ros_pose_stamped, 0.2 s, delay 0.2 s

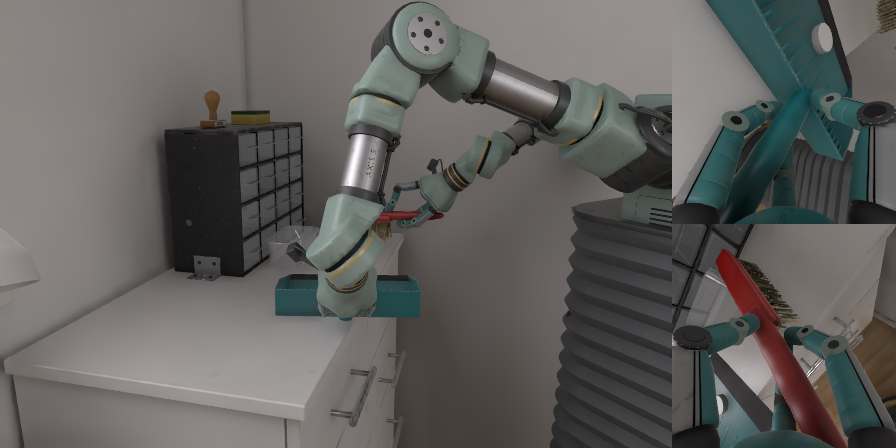R 544 261 88, 67 37 -65, -42 -53 -74, 19, tips 0 -36 146, 7 5 146, -7 4 146. L 278 567 32, 66 -42 -63, 52 -35 78, 18, tips 0 38 146, 7 -4 147, -4 -2 148. Camera -403 982 357, 84 -49 -23, -50 -87 0
right_pose: {position: {x: 0.5436, y: 0.2610, z: 0.0880}, orientation: {x: -0.836, y: 0.352, z: -0.258, w: 0.332}}
right_gripper: {position: 0.0185}
right_thumb: {thumb_x: 0.0000, thumb_y: -0.0357, thumb_z: 0.1458}
right_index: {index_x: 0.0066, index_y: 0.0049, index_z: 0.1462}
right_middle: {middle_x: -0.0066, middle_y: 0.0044, middle_z: 0.1461}
left_pose: {position: {x: 0.2776, y: 0.5666, z: 0.0319}, orientation: {x: 0.794, y: 0.427, z: 0.209, w: 0.379}}
left_gripper: {position: 0.0178}
left_thumb: {thumb_x: 0.0000, thumb_y: 0.0375, thumb_z: 0.1463}
left_index: {index_x: 0.0072, index_y: -0.0036, index_z: 0.1470}
left_middle: {middle_x: -0.0044, middle_y: -0.0025, middle_z: 0.1477}

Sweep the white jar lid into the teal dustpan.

right_pose: {position: {x: 0.5735, y: 0.2568, z: 0.0829}, orientation: {x: -0.821, y: 0.380, z: -0.275, w: 0.326}}
right_gripper: {position: 0.0040}
right_thumb: {thumb_x: 0.0000, thumb_y: -0.0240, thumb_z: 0.1427}
right_index: {index_x: -0.0082, index_y: -0.0055, index_z: 0.1362}
right_middle: {middle_x: 0.0075, middle_y: -0.0048, middle_z: 0.1369}
left_pose: {position: {x: 0.2774, y: 0.5662, z: 0.0298}, orientation: {x: 0.793, y: 0.428, z: 0.209, w: 0.379}}
left_gripper: {position: 0.0029}
left_thumb: {thumb_x: 0.0000, thumb_y: 0.0283, thumb_z: 0.1444}
left_index: {index_x: -0.0033, index_y: 0.0019, index_z: 0.1405}
left_middle: {middle_x: 0.0080, middle_y: 0.0046, middle_z: 0.1402}
